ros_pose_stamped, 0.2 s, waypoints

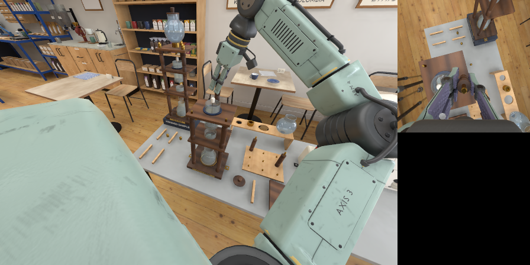R 601 383 409, -6 34 -94, 98 18 0, 20. Base. Head 48 42. Camera 212 62 615, 50 55 -67, 74 -67 0
pose: {position: {x: 0.6006, y: 0.3826, z: 0.4093}, orientation: {x: -0.631, y: -0.756, z: -0.111, w: 0.134}}
gripper: {position: 0.0202}
base: {forward: 0.0000, left: 0.0000, turn_left: 0.000}
head: {pan: 0.833, tilt: 0.730}

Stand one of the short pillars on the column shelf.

pose: {position: {x: 0.6005, y: 0.3828, z: 0.3965}, orientation: {x: -0.631, y: -0.755, z: -0.116, w: 0.133}}
gripper: {position: 0.0136}
base: {forward: -0.0003, left: -0.0001, turn_left: 0.000}
head: {pan: 0.830, tilt: 0.730}
